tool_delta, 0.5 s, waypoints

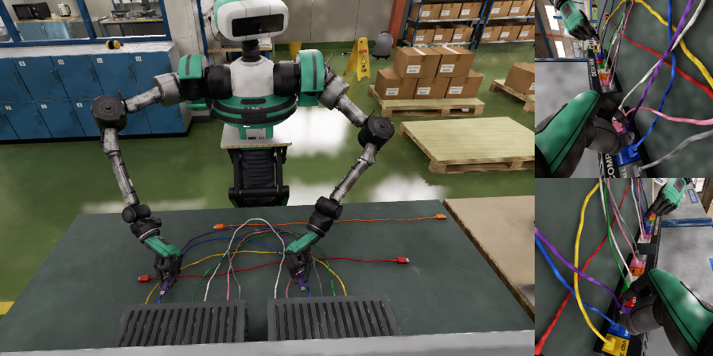R -316 732 503, -7 71 -70, 100 0 -9, 4, tips 16 33 125, 16 58 126, 7 46 62, -10 44 55, -22 42 51. L 72 735 511, 7 71 -70, 100 -1 10, 3, tips 16 -35 125, 16 -60 126, 7 -45 63, -10 -44 55, -22 -42 51. Base. Camera 795, -2 59 81, 100 3 0

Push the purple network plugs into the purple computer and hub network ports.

R493518528492500492496t501515495i503485494m500500500r500500500l501500500 L490488525507499506497t502482493i503519493m500500500r500500500l500500500 B500500500
